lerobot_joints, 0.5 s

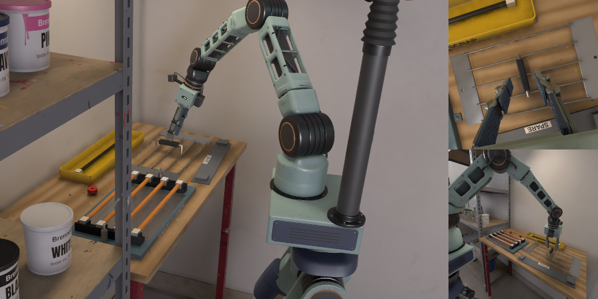R joints 61 41 10 90 11 37 -52, 444 -457 68, 32 -5 -95, -18 -98 -1, 46. Torso joints 386. Base. Camera 124 1335 795, 7 -92 -39, -99 -11 7
{"j1.pos": 60.6, "j2.pos": 41.2, "j3.pos": 10.0, "j4.pos": 89.6, "j5.pos": 10.9, "j6.pos": 36.7, "j7.pos": -51.6, "grip.pos": 34, "t1.pos": 386.4, "forward.pos": 0.0, "left.pos": 0.0, "turn_left.pos": 0.0}

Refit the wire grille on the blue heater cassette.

{"j1.pos": 59.5, "j2.pos": 45.6, "j3.pos": 9.8, "j4.pos": 88.3, "j5.pos": 10.7, "j6.pos": 33.3, "j7.pos": -51.5, "grip.pos": 34, "t1.pos": 386.5, "forward.pos": 0.0, "left.pos": 0.0, "turn_left.pos": 0.0}
